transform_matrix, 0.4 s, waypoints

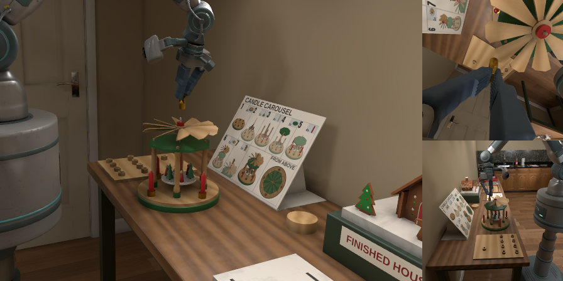R 558 -41 284, 2 36 -93, -100 -3 -4, 4. Base. Camera -234 -1080 481, 64 72 -25, 75 -66 5
matrix: 0.040 -0.999 0.025 0.558 -0.934 -0.029 0.357 -0.041 -0.355 -0.038 -0.934 0.284; gripper: 0.004
base: 0.000 0.000 0.000

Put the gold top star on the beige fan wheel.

matrix: 0.072 -0.997 -0.025 0.504 -0.936 -0.076 0.344 -0.113 -0.345 -0.001 -0.939 0.293; gripper: 0.000
